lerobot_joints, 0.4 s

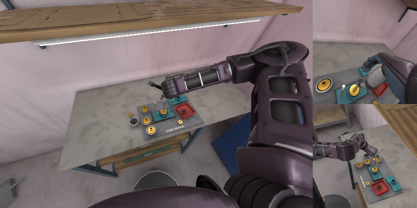R joints 107 36 -121 122 48 -75 140, 506 -97 1106, 19 27 -94, 81 -59 0, 27, tips 12 19 104, 20 59 105, 5 60 105, -9 35 55, -18 34 49. Torso joints 807. Base. Head -7 52. Camera 126 -12 1521, 62 -7 -78, -12 -99 0
{"j1.pos": 106.7, "j2.pos": 36.4, "j3.pos": -121.1, "j4.pos": 122.4, "j5.pos": 47.8, "j6.pos": -74.6, "j7.pos": 139.9, "grip.pos": 34, "thumb_x.pos": 12.4, "thumb_y.pos": 19.4, "thumb_z.pos": 104.4, "index_x.pos": 19.8, "index_y.pos": 58.6, "index_z.pos": 104.9, "middle_x.pos": 5.4, "middle_y.pos": 59.6, "middle_z.pos": 105.4, "ring_x.pos": -8.6, "ring_y.pos": 34.5, "ring_z.pos": 54.6, "little_x.pos": -17.9, "little_y.pos": 33.5, "little_z.pos": 48.9, "t1.pos": 806.5, "forward.pos": 0.0, "left.pos": 0.0, "turn_left.pos": 0.0, "pan.pos": -7.0, "tilt.pos": 51.6}

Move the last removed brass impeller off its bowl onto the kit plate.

{"j1.pos": 108.0, "j2.pos": 17.4, "j3.pos": -123.2, "j4.pos": 104.5, "j5.pos": 60.8, "j6.pos": -68.7, "j7.pos": 123.2, "grip.pos": 34, "thumb_x.pos": 12.5, "thumb_y.pos": 19.0, "thumb_z.pos": 104.8, "index_x.pos": 19.7, "index_y.pos": 58.6, "index_z.pos": 104.9, "middle_x.pos": 5.4, "middle_y.pos": 59.8, "middle_z.pos": 105.3, "ring_x.pos": -8.6, "ring_y.pos": 34.4, "ring_z.pos": 55.0, "little_x.pos": -18.1, "little_y.pos": 33.0, "little_z.pos": 50.1, "t1.pos": 807.0, "forward.pos": -0.1, "left.pos": 0.0, "turn_left.pos": 0.0, "pan.pos": -7.0, "tilt.pos": 51.6}
